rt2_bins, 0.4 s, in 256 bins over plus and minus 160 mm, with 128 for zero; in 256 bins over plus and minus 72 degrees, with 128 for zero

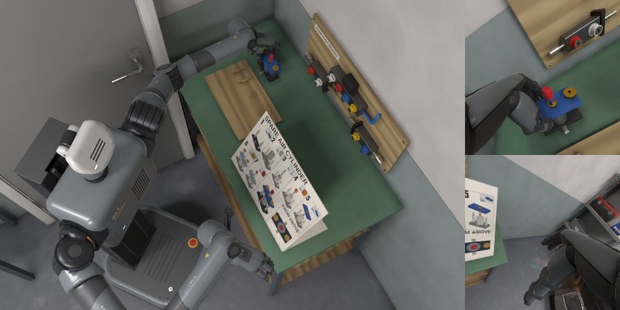R 505 4 295, 0 0 -100, 100 0 0, 96, tips 17 -13 122, 29 106 124, 6 107 125, -18 107 121. L 216 842 94, 11 -7 -99, -62 -78 -2, 42, tips 16 -18 124, 26 -76 125, 6 -76 125, -14 -43 56. Camera 621 -265 1745, -20 35 -91, 91 41 -4

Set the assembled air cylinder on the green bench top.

0 128 128 128 128 128 128 0 128 128 128 128 128 128 128 128 128 128 128 128 122 132 122 125 124 128 184 128 127 128 128 129 128 128 129 128 128 128 128
